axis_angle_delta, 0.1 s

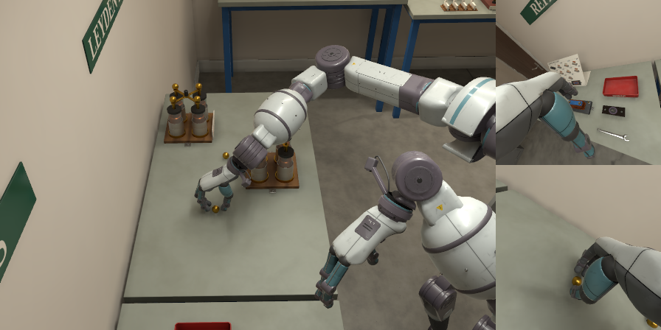R 673 -675 32, 0 0 -100, 72 -70 0, 33, tips 21 31 153, 30 85 154, 6 85 154. L 777 -31 401, 0 0 -100, -100 0 0, 119, tips 22 14 152, 30 -130 154, 6 -130 154. Base. Camera 1322 351 1243, -46 -60 -65, -79 62 -1

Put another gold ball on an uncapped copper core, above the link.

right position: 0.0 -0.1 -1.0; rotation: -0.31 -0.87 -0.39 0.2; gripper: 3.3; thumb: 0.0 0.0 0.0; middle: 0.0 0.0 0.0
left position: 0.0 0.0 0.0
base: 0.0 0.0 0.0
